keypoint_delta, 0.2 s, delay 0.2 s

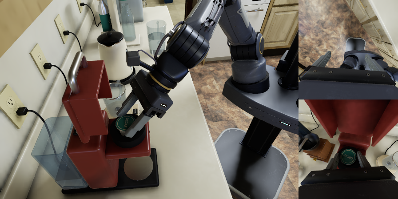R -81 366 303, -65 71 -27, -38 0 92, 58. L 516 249 298, 0 100 0, -74 0 67, 110. Camera 612, -5 70 72, 100 7 0

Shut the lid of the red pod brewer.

R510484503502501496499500504 L500500500
